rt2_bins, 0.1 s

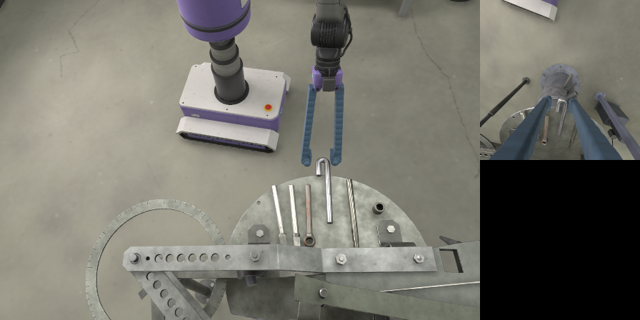R 518 -598 816, 10 -45 -89, 98 22 0, 62. Camera 476 -1116 1894, -18 39 -90, 97 23 -10

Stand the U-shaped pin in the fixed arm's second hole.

0 131 127 123 128 128 124 171
